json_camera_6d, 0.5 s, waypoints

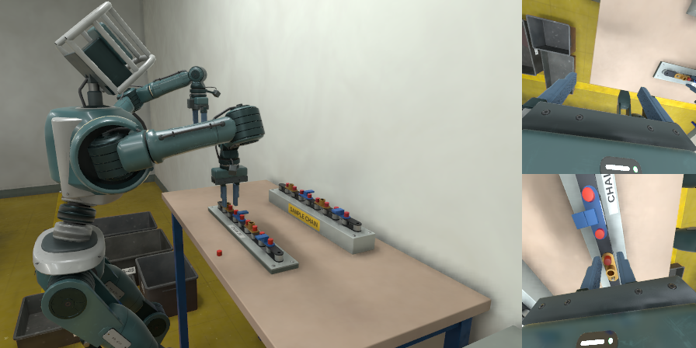R -104 96 1245, -1 97 25, -90 10 -42, 28. L -251 -194 1527, 0 97 24, 42 22 -88, 110. Base. Camera 1316, 0 -97 -25
{"right": {"position": [-0.104, 0.096, 1.245], "rotation": [0.427, 0.225, -0.876, -0.904, 0.100, -0.415], "gripper": 0.028}, "left": {"position": [-0.251, -0.194, 1.527], "rotation": [0.906, -0.104, 0.411, 0.424, 0.221, -0.878], "gripper": 0.110}, "base": [0.000, 0.000, 0.000]}

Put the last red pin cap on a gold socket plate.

{"right": {"position": [-0.111, 0.130, 1.057], "rotation": [0.459, 0.222, -0.861, -0.889, 0.111, -0.445], "gripper": 0.028}, "left": {"position": [-0.251, -0.194, 1.527], "rotation": [0.906, -0.104, 0.411, 0.424, 0.221, -0.878], "gripper": 0.110}, "base": [0.000, 0.000, 0.000]}
